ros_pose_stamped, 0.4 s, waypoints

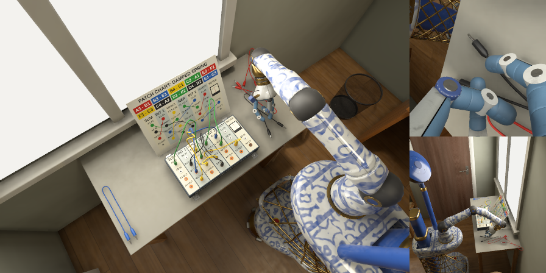R 479 20 60, -68 21 -70, 68 -17 -71, 26, tips 0 28 102, 15 9 146, -15 9 146. Base. Camera 263 509 995, 30 -22 -93, -58 -82 1
pose: {position: {x: 0.4793, y: 0.0195, z: 0.0599}, orientation: {x: -0.733, y: -0.560, z: 0.222, w: 0.316}}
gripper: {position: 0.0260}
thumb: {thumb_x: 0.0000, thumb_y: 0.0281, thumb_z: 0.1021}
index: {index_x: 0.0151, index_y: 0.0091, index_z: 0.1465}
middle: {middle_x: -0.0150, middle_y: 0.0087, middle_z: 0.1461}
base: {forward: 0.0000, left: 0.0000, turn_left: 0.000}

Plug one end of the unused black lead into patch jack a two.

pose: {position: {x: 0.4649, y: 0.0215, z: 0.0408}, orientation: {x: -0.743, y: -0.547, z: 0.228, w: 0.311}}
gripper: {position: 0.0257}
thumb: {thumb_x: 0.0000, thumb_y: 0.0285, thumb_z: 0.1018}
index: {index_x: 0.0149, index_y: 0.0089, index_z: 0.1456}
middle: {middle_x: -0.0148, middle_y: 0.0086, middle_z: 0.1461}
base: {forward: -0.0001, left: 0.0002, turn_left: 0.000}
